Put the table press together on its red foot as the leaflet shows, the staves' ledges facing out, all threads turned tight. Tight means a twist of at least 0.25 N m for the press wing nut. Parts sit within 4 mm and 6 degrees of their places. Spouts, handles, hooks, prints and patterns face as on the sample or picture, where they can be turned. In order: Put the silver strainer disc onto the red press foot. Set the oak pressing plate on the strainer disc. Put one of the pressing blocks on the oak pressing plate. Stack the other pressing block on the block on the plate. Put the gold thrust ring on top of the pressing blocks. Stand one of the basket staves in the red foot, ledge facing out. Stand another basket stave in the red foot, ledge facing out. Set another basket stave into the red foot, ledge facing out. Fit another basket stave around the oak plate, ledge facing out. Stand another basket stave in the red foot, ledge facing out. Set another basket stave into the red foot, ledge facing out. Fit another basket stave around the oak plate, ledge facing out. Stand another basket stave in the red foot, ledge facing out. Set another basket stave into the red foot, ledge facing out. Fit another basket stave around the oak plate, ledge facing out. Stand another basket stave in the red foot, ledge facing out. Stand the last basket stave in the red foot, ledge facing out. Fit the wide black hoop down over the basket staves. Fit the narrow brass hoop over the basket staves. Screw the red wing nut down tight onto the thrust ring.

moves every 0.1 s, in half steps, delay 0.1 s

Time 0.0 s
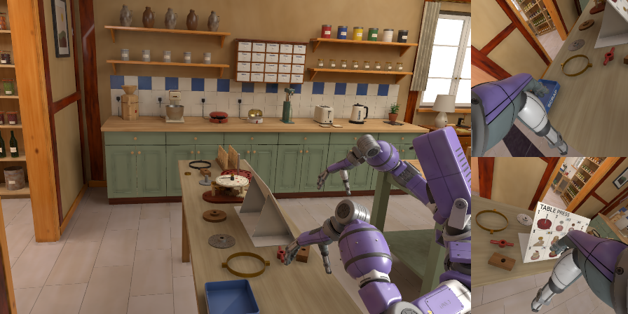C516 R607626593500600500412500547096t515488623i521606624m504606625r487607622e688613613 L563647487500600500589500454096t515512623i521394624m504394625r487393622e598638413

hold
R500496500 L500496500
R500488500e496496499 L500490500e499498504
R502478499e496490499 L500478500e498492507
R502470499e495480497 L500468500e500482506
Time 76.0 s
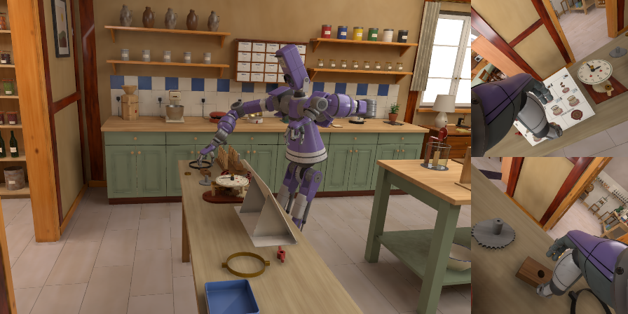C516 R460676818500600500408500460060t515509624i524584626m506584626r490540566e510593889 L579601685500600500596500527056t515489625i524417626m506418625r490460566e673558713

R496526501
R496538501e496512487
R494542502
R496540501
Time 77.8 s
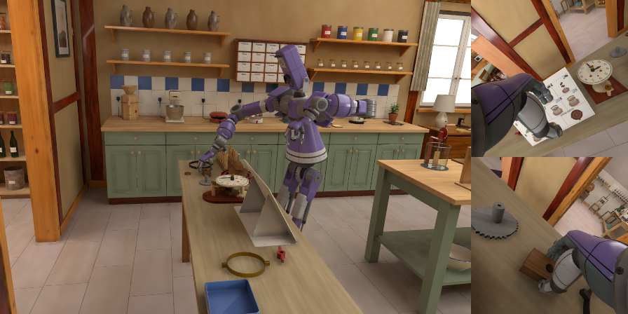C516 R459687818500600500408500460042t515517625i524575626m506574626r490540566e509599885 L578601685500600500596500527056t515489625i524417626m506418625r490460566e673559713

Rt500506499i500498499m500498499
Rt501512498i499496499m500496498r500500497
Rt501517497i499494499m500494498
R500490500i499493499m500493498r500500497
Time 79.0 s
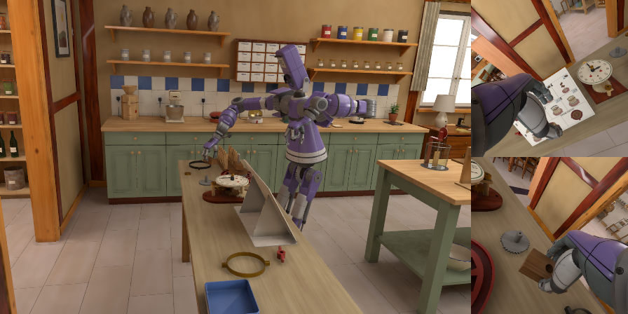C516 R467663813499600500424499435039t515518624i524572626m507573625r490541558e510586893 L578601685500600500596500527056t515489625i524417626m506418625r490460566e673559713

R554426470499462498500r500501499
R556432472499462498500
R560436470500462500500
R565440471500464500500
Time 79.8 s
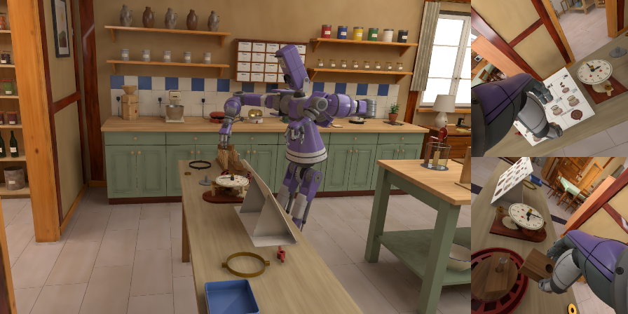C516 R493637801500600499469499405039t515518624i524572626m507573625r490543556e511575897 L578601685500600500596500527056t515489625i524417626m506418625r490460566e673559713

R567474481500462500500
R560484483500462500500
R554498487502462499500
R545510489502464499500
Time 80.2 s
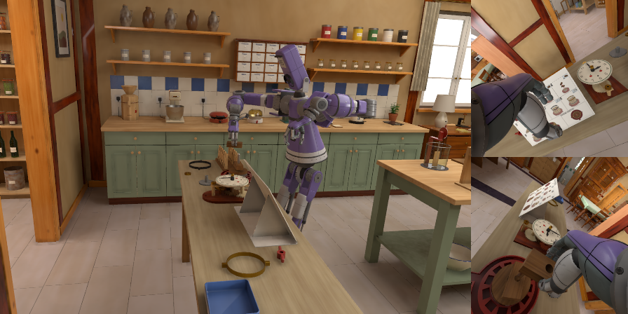C516 R506632797500600499496499400039t515518624i524572626m507573625r490543556e510573895 L578601685500600500596500527056t515489625i524417626m506418625r490460566e673559713

R529522494500466500500
R516528498499472498500
R508534500499484498500
R502526499500494500500
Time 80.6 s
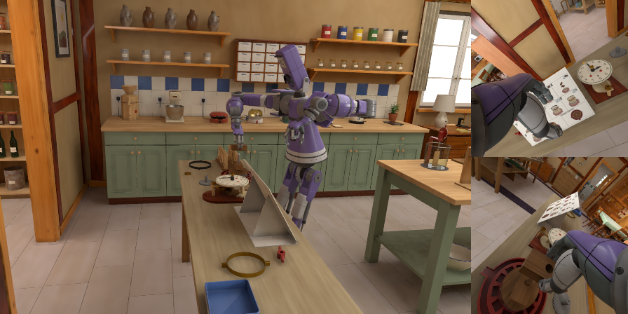C516 R512637796500600500519500402039t515518624i524572626m507573625r490543556e508575892 L578601685500600500596500527056t515489625i524417626m506418625r490460566e673559713

R500514500t502516497r500501499
hold
hold
hold
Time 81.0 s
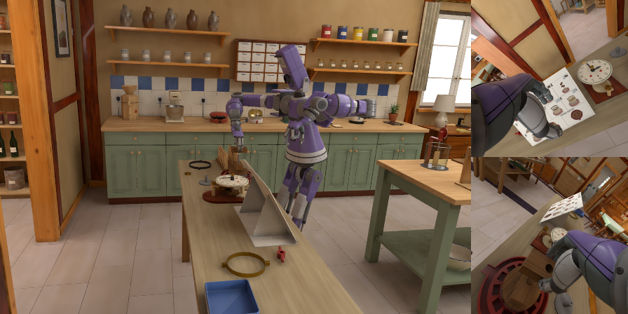C516 R512640796500600500520500402039t516518624i524572626m507573625r490543555e508576892 L578601685500600500596500527056t515489625i524417626m506418625r490460566e673559713

R501508502
R501516502499502498500
R501522502
R501524502e499502496
R500532500
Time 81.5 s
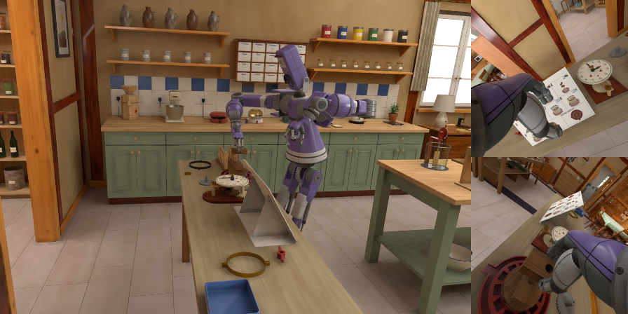C516 R512643796501600499519499402039t516518624i524572626m507573625r490543555e508577892 L578601685500600500596500527056t515489625i524417626m506418625r490460566e673559713

R500542500
R500554500
R500558500
R500544500
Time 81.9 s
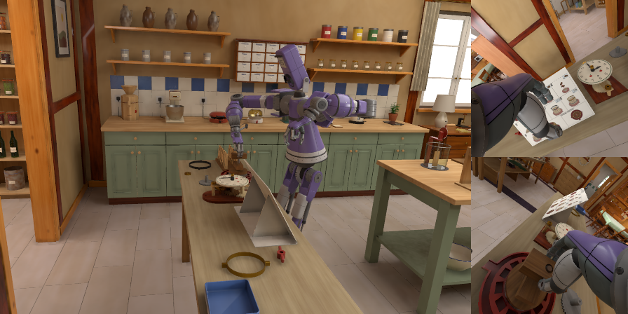C516 R512651796501600500519499402039t516518624i524572626m507573625r490543555e507580890 L578601685500600500596500527056t515489625i524417626m506418625r490460566e673559713

R500530500
R500514500
hold
hold
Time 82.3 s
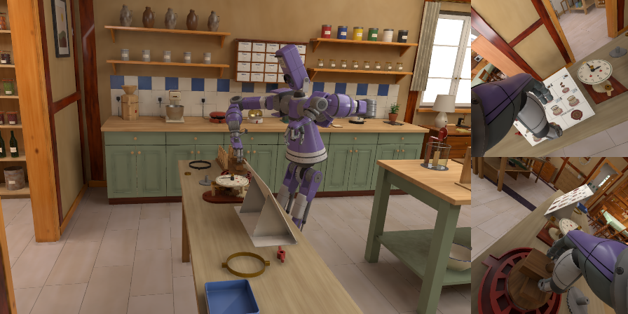C516 R512658796501600499519499402039t516518624i524572626m507573625r490543555e507583888 L578601685500600500596500527056t515489625i524417626m506418625r490460566e673559713

Rt501512499i499494499m500494499
Rt500504500i500498500m500498500
Rt500499500i500501500m500501500
Rt500499500i500501500m500501500
Rt500498500i500502500m500502500
Rt500498500i500503500m500503500
Rt500495500i500507500m500506500r500499502
Rt500492500i500510500m500509500r500499505
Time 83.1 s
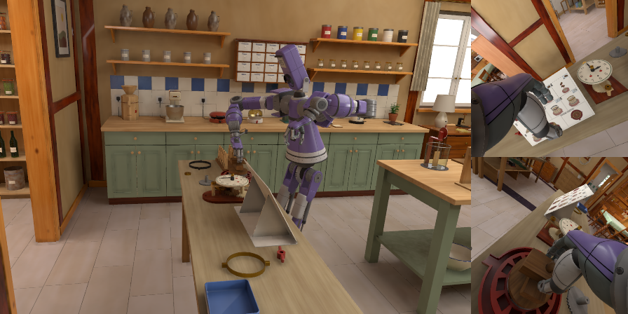C516 R512658796501600499519499402045t516515625i524576626m507576626r490543555e507583889 L578601685500600500596500527056t515489625i524417626m506418625r490460566e673559713

Rt500494500r500499505
Ri499504499r500499505
Rr500499505
Rr500499504
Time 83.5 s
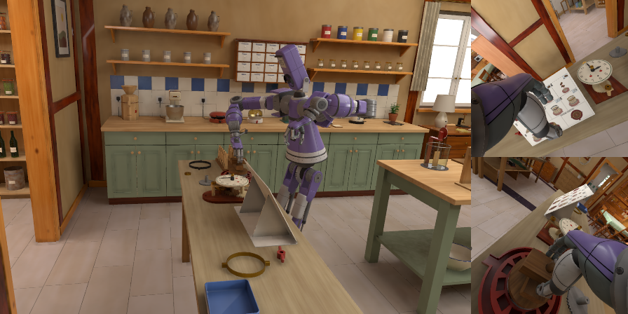C516 R512658796501600499519499402060t516509625i524584626m507584626r490542561e507583889 L578601685500600500596500527056t515489625i524417626m506418625r490460566e673559713

R500498500t499500500r500499504
R500482500
R498466501500502500500
R485464500500512500500t500501500
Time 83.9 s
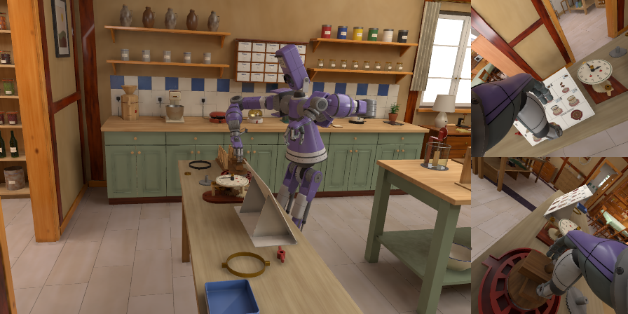C516 R512656796501600499519499402060t515509625i523584625m507584626r490541566e507583889 L578601685500600500596500527056t515489625i524417626m506418625r490460566e673559713

R470474498502522499500
R456482500500532500500
R449488502500538500500e503490510
R448494506500540500500e503492510
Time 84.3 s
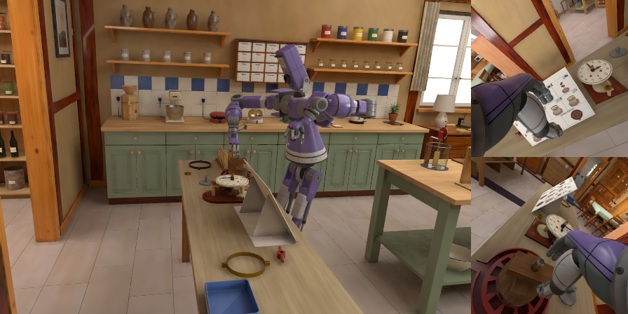C516 R506651796501600499501499400060t515509625i523584625m507584626r490541566e508581891 L578601685500600500596500527056t515489625i524417626m506418625r490460566e673559713

R446498509500540500500e504498507
R447504511499538502500e504504507
R445508511499538502500
R442516514500540500500
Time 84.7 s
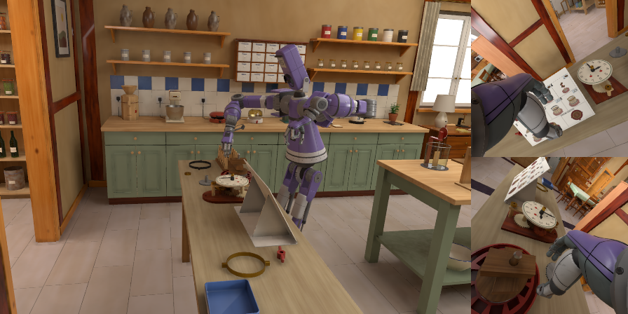C516 R494651798500600499473499404060t515509625i523584625m507584626r490541566e509580893 L578601685500600500596500527056t515489625i524417626m506418625r490460566e673558713

R438514517500540500500
R437520520501540502500
R435520519501538502500
R433524519500538500500
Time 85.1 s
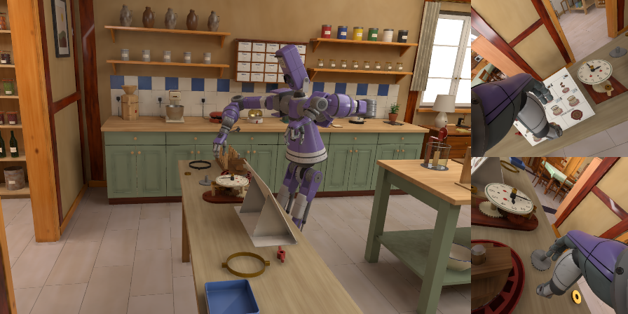C516 R481655802500600499446499416060t515509625i523584625m507584626r490541566e509582893 L578601685500600500596500527056t515489625i524417626m506418625r490460566e673559713

R431522520500538500500
R429526522501540502500
R425526521501540502500
R425528521501538502500
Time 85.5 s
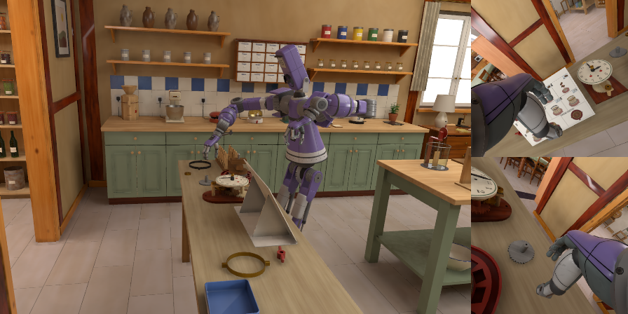C516 R467660806500600499425499434060t515509625i523584625m507584626r490541566e508586891 L578601685500600500596500527056t515489625i524417626m506418625r490460566e673559713

R423530522500538500500e491512469
R421530522500540500500
R422530520500540500500
R425536521502538499500
